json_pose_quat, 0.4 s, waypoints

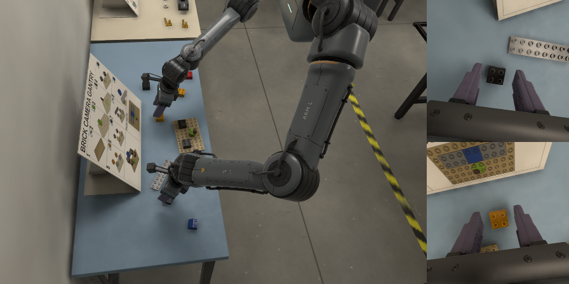R 456 -70 62, 36 0 -93, -2 -100 -1, 49. L 432 291 62, 30 -16 -94, -46 -89 0, 49. Base. Camera 414 840 1127, -12 -57 -82, -99 11 7
{"right": {"position": [0.456, -0.070, 0.062], "rotation": [0.001, -0.983, 0.010, -0.182], "gripper": 0.049}, "left": {"position": [0.432, 0.291, 0.062], "rotation": [0.042, 0.956, -0.235, 0.169], "gripper": 0.049}, "base": [0.000, 0.000, 0.000]}

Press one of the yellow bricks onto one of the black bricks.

{"right": {"position": [0.453, -0.068, 0.021], "rotation": [-0.002, -0.983, -0.002, -0.184]}, "left": {"position": [0.432, 0.292, 0.062]}}
